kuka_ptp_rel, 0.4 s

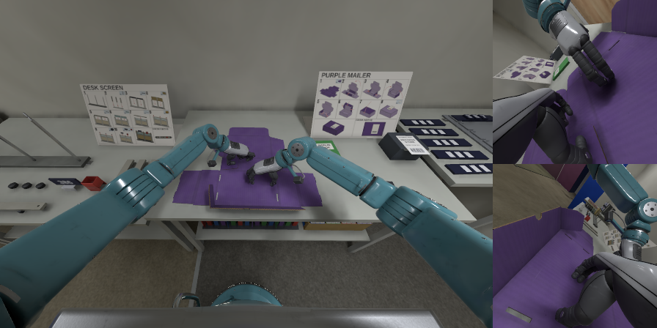R joints 57 25 -61 78 76 -60 -42, 513 -61 17, 1 1 -100, 19 98 1, 62, tips 15 8 124, 21 84 125, 4 86 125. L joints 62 4 -48 42 72 -55 -65, 620 26 12, 15 -4 -99, -23 97 -7, 28, tips 16 -17 107, 16 -78 108, 6 -44 74. Torso joints 289. Base. Head 0 50. Camera 149 1 560, 64 0 -76, 0 -100 0

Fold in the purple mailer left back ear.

R: GRIP(46.6)
R: SET_thumb({thumb_x -0.1, thumb_y 2.2, thumb_z 0.6})
R: SET_middle({middle_x -0.9, middle_y -1.5, middle_z 0.4})
L: PTP_REL {A1 0.26, A2 1.09, A3 -0.20, A4 2.97, A5 -0.64, A6 -1.27, A7 2.47}
L: GRIP(29.3)
